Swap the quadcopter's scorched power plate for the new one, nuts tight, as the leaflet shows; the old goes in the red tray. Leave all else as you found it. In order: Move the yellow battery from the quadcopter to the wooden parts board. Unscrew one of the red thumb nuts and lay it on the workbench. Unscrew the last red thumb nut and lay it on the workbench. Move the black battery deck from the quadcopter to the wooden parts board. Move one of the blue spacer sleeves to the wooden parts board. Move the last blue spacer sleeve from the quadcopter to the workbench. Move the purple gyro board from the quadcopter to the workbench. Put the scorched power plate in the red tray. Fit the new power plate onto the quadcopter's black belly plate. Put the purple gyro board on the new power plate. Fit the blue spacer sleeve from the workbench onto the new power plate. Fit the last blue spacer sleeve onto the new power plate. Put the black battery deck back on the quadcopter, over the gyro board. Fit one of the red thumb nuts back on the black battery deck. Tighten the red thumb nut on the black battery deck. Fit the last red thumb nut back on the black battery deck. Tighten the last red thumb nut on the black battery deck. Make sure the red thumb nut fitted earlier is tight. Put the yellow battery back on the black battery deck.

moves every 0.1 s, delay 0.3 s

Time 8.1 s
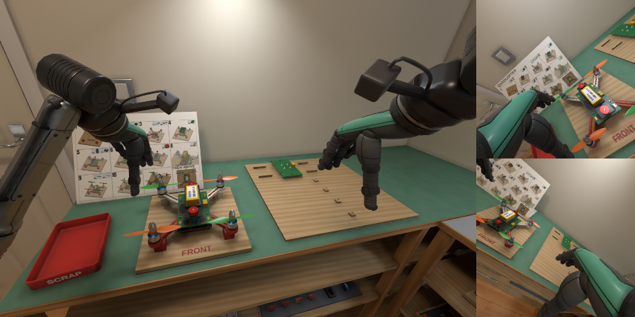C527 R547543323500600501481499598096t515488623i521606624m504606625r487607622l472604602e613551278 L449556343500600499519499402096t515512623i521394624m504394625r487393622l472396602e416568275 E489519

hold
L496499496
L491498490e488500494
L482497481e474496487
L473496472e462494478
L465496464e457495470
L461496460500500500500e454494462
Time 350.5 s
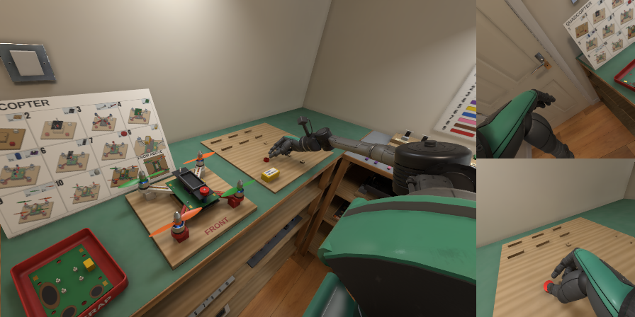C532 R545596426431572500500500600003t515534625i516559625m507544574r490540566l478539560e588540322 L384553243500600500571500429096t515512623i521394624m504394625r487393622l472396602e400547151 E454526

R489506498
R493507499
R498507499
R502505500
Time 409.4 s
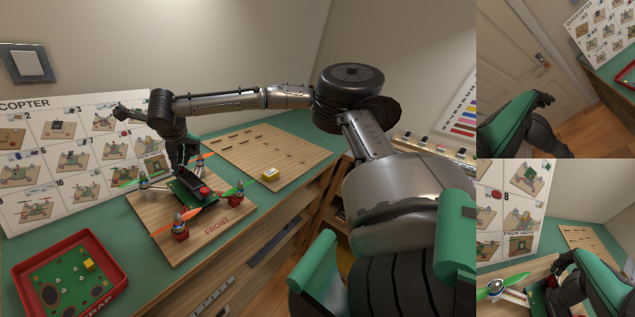C532 R466580371500600500513500599030t515525624i524569625m506569626r490540566l479539559e547516336 L384553243500600500570500429096t515512623i521394624m504394625r487393622l472396602e400547151 E454526

hold
Rt500505500i500495500m500494500
Ri500491500
Ri500495500m500494499
Rt500504500i500495500m500499499
Rt500504500i499500500
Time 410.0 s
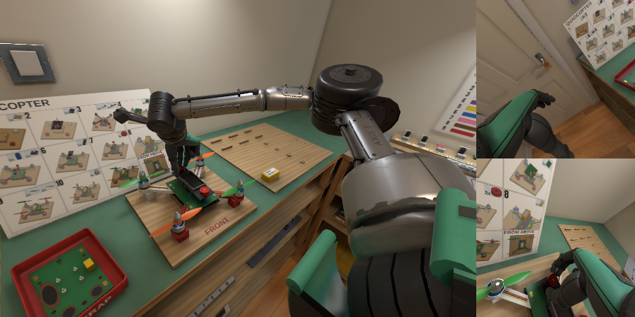C532 R466581371500600500513500599028t515525624i524568625m506568626r490540566l479539559e547517336 L384553243500600500571500429096t515512623i521394624m504394625r487393622l472396602e400547151 E454526

Rt501503499i499498499m500497499
Rt501510497i499494498m500493498r500500498l500500498
Rt502513495i499491497m500491497r500500497
R500500500500502500500t501513496i499492498l501500497
R500500499500506500500r500500497
R500500499500512500500r500500497l501501498
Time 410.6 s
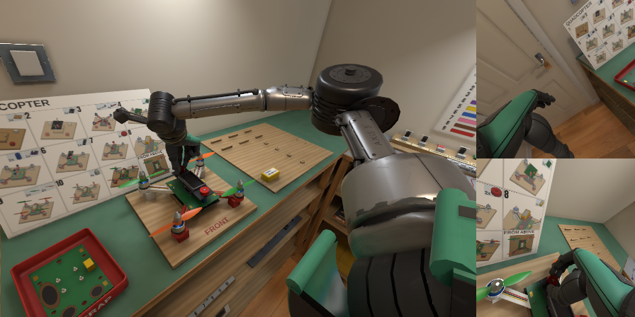C532 R466581371500600500514500599017t515531624i524562625m506564625r490540565l479539558e547517336 L384553243500600500571500429096t515512623i521394624m504394625r487393622l472396602e400547151 E454526

R500500500500519499500l500500498
R500500500500526499500t503515496i498492498m499491497r500500497l500500498
R501500499500531499500t505517495i498491497m499490496l500500498e470497498
R501500499500533499500t507519494i498490497m499489496r500501497l500501498
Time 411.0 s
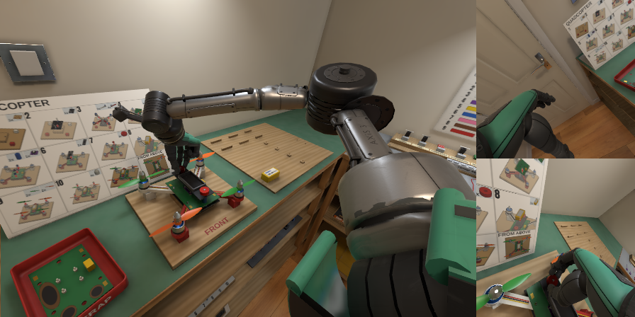C532 R466581371499600500526501597016t513531624i524561625m507563625r490540561l479540556e544517336 L384553243500600500571500429096t515512623i521394624m504394625r487393622l472396602e400547151 E454526

R500500500500534499500l500501498
R500500500500533499500t510518494i498490496l500501498
R500501499500529500500m499488495r499501498
R500503499500522500500t504512496i498492497m500490496l500501499
